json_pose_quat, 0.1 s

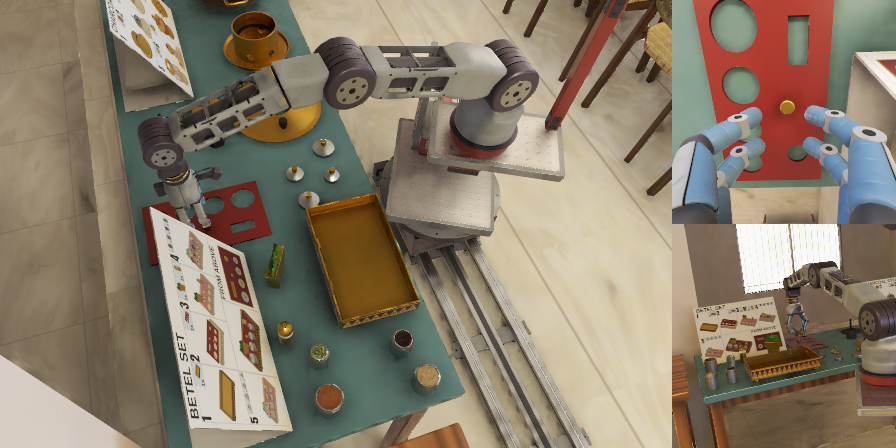R 683 -651 74, -4 7 -100, 88 47 0, 42, tips 18 -29 146, 18 29 147, -18 28 147, -18 -29 147. Base. Camera 1305 -248 1105, -53 -6 -84, -17 99 3
{"arm": {"position": [0.683, -0.651, 0.074], "rotation": [0.035, -0.514, -0.857, -0.021], "gripper": 0.042, "thumb": [0.018, -0.029, 0.146], "index": [0.018, 0.029, 0.147], "middle": [-0.018, 0.028, 0.147], "ring": [-0.018, -0.029, 0.147]}, "base": [0.000, 0.000, 0.000]}

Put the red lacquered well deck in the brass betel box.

{"arm": {"position": [0.683, -0.651, 0.067], "rotation": [0.033, -0.514, -0.857, -0.021], "middle": [-0.018, 0.029, 0.147]}}
